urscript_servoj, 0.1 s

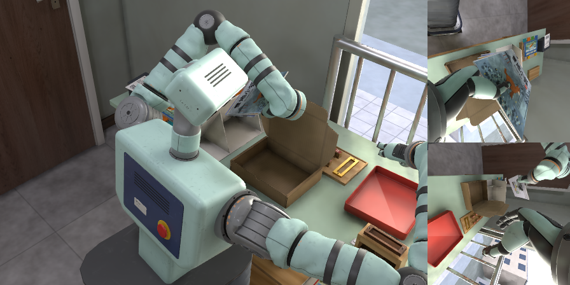R joints 39 89 -6 109 142 -71 -66, 491 -297 354, 69 13 -71, -18 98 0, 57, tips 13 5 105, 18 74 106, 3 75 105. L joints 138 32 -102 108 148 -135 -4, 439 97 368, 74 67 -3, 22 -19 96, 0, tips 33 -43 99, 17 -44 106, 4 -31 98. Torso joints 228. Base. Camera -442 -666 1139, 51 58 -63, 75 -66 0
servoj([0.6863, 1.5579, -0.1101, 1.8943, 2.4847, -1.2390, -1.1540]) # right
rq_move(73) # right
set_thumb([0.013, 0.005, 0.105]) # right
set_index([0.018, 0.074, 0.106]) # right
set_middle([0.003, 0.075, 0.105]) # right
servoj([2.4125, 0.5544, -1.7740, 1.8912, 2.5847, -2.3536, -0.0778]) # left
rq_move(255) # left
set_thumb([0.033, -0.043, 0.099]) # left
set_index([0.017, -0.044, 0.106]) # left
set_middle([0.004, -0.031, 0.098]) # left
set_torso([0.228])
set_base([0.000, 0.000, 0.0000])

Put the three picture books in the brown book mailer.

servoj([0.6846, 1.5570, -0.1093, 1.8920, 2.4859, -1.2400, -1.1563]) # right
rq_move(74) # right
set_thumb([0.013, 0.004, 0.105]) # right
servoj([2.3866, 0.5380, -1.7663, 1.8604, 2.5835, -2.3583, -0.1070]) # left
set_thumb([0.021, -0.072, 0.080]) # left
set_index([0.015, -0.014, 0.087]) # left
set_base([0.000, 0.000, 0.0001])
